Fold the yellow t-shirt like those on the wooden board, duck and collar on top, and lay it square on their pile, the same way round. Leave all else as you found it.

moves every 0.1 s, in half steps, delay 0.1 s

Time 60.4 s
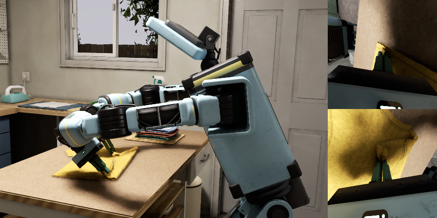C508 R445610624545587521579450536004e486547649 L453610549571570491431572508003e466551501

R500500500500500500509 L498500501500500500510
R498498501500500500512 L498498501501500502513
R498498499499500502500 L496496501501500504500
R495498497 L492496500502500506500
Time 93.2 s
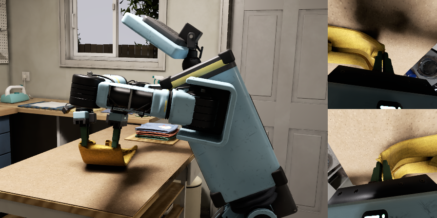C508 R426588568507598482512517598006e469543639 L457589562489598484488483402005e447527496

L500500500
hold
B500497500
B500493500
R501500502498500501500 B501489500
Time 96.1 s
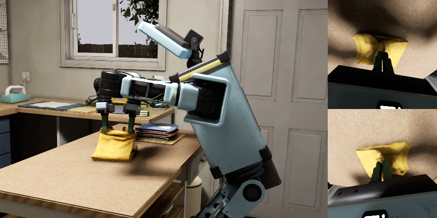C508 R434588633507598481511518598006e476543704 L465589628490598484488483402005e455527561

hold
hold
hold
hold
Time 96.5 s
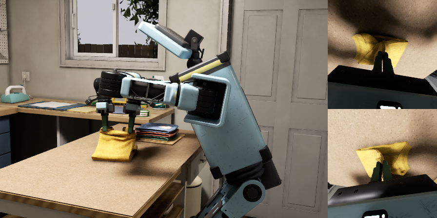C508 R434588633507598482511518598006e476543704 L465589627489598484488483402005e455527561

hold
R500502502498500500500 L500502502498500500500
R501506506496500501500 L501506506496500501500
R501510510494500501500 L501510510494500501500
R501512512490500501500 L501514512490500501500
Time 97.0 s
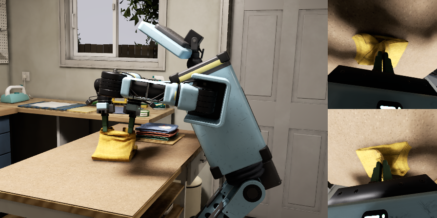C508 R434589634506598480511519597006e477544705 L465590628489598482489481402005e455527562

R502516514488502501500 L502516514488500501500
R502518518488502501500 L504518516488500501500
R502518516488500501500 L504520516486502502500
R502520516486500502500 L502520516486502502500
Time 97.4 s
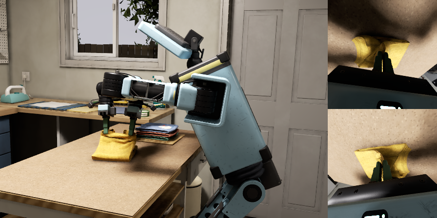C508 R435592637505596471511528595006e479548711 L465593631488596474489472405005e456529570

R502520514488500501500 L502518514488500503500
R503518512490500502500 L501518512490500502500
R502518510492500502500 L502518510492500502500
R500520508492502500490 L502518508494500500500
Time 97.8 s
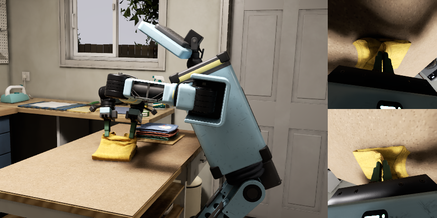C508 R435597640504593463511536593006e483553717 L466597634486593465488464408005e457531578

R500520508492500500500 L500520508494500500500
R500520508492500502500 L500522508492500502500
R502520508492500502500 L502522508492500502500
R501520506494500500500 L502520508494500501500
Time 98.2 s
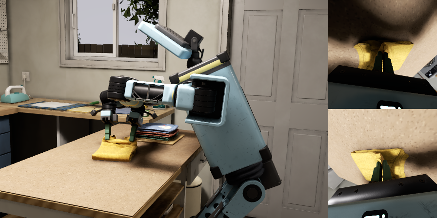C508 R435601642503591458511541590005e485557721 L466602636486591460489459410005e459534584

R500520506494500500500 L501520506494500501500
R500518506494500501500 L501518506494500500500
R501516506494500501500 L501516504
R501512504496500501500 L499514504498500500500
